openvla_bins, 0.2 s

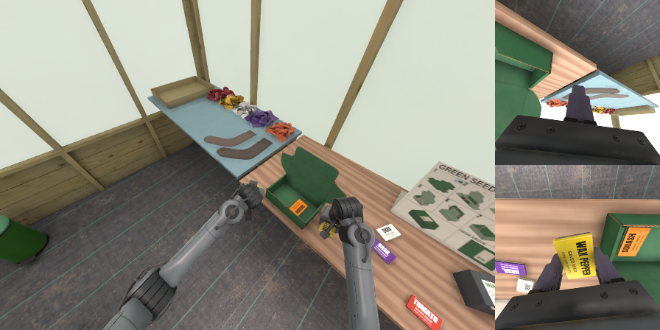R 341 251 711, 13 54 83, -81 -43 41, 55. L 19 110 769, 5 3 100, -96 -27 6, 0. Base. Camera 801, 0 -68 -74

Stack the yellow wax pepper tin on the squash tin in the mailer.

107 105 145 127 135 137 133 128 128 128 128 128 128 0 128 128 128
